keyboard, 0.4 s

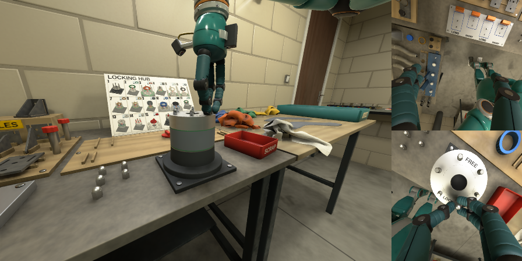R 27 20 271, 0 100 0, 43 0 90, 2, tips 0 -11 146, 12 8 146, -12 7 146. L -460 -244 -172, 0 100 0, 77 0 64, 126, tips 0 75 145, 12 -74 147, -12 -74 147. Base. Head -40 15. Camera 1018, 0 26 97, 100 0 0

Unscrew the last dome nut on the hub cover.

R> d3 f1 q50 x1 thumb 0 4 -1 index 0 -3 -1 middle 0 -3 -1
